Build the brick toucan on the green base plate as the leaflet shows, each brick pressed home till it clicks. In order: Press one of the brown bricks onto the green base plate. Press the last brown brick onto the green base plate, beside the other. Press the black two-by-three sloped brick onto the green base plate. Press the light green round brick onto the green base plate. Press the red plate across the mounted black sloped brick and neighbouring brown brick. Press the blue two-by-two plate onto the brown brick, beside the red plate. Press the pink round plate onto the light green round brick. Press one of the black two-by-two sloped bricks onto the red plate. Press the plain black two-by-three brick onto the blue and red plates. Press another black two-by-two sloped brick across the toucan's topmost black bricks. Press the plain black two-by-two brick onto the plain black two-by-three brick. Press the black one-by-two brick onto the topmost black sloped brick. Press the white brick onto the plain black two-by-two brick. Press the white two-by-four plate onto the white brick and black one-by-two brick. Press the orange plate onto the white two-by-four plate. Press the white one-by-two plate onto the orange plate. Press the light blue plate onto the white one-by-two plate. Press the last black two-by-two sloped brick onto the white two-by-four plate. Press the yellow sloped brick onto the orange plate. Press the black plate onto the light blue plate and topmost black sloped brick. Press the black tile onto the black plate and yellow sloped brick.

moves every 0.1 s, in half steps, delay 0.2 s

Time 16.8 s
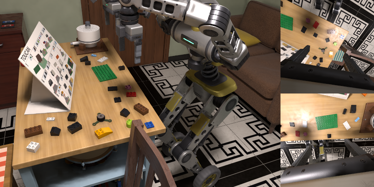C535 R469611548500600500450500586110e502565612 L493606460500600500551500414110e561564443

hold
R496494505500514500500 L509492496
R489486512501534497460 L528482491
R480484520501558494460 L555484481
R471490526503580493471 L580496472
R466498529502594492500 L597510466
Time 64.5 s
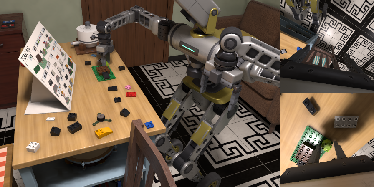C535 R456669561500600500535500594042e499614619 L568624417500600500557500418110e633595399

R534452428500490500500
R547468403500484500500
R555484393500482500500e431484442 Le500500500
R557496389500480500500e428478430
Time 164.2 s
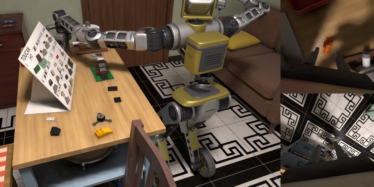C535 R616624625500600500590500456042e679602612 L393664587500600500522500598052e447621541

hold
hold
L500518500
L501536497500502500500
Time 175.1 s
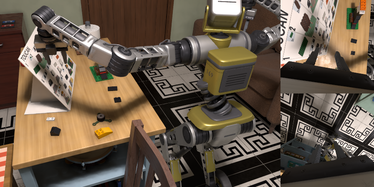C535 R642624577500600500585500447042e703602558 L418618465495592538599500513052e486595432

L469548420513510501500
L476584437513510501500
L484610460513510501500
L492622484512508500500
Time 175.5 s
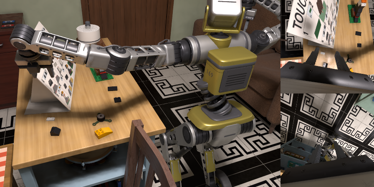C535 R642624577500600500585500447042e703602558 L411627446497587549600500506052e480599436

L498622497509508499500
L501614502507506500500
L501592502506504501500
L500564500503504501500
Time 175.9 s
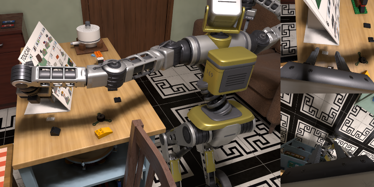C535 R642624577500600500585500447042e703602558 L410653445500583556600500500052e479614435

L500536500
L500514500500500500500
hold
hold
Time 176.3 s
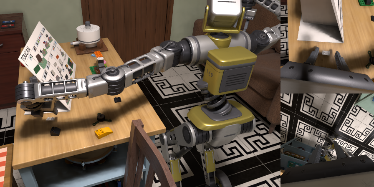C535 R642624577500600500585500447042e703602558 L410663445501582557600500498052e478618436

L500502500
L499518503500494500500
L499534506500488500500
L500538504
L501530502500496500500
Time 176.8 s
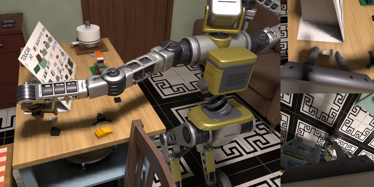C535 R642624577500600500585500447042e703602558 L410665445499582557600500502052e480621434

L500516500
hold
hold
L500500500500500500467
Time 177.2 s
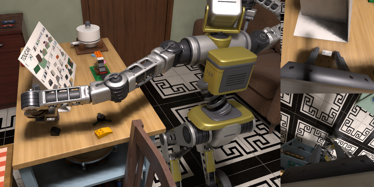C535 R642624577500600500585500447042e703602558 L410671445497582557600500505052e481623434

hold
hold
hold
hold
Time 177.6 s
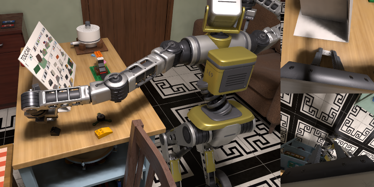C535 R642624577500600500585500447042e703602558 L410671445497582557600500505031e481623434

hold
L500472500
L500440500
L501410502499498498500
L503390505500494500500
L514382517500494500500e523460480
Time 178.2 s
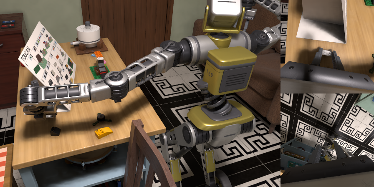C535 R642624577500600500585500447042e703602558 L410664445497582557600500505031e481620433

L527384530502492499500
L545404552502492499500
L563426568502492499500
L577454581503492501500
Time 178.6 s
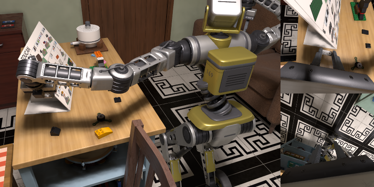C535 R642624577500600500585500447042e703602558 L413640449495582557600500510031e486610429

L584478589503490501500
L587492594502490499500e554516470
L588500598502490499500e536534479
L579504604502490499500e511552495
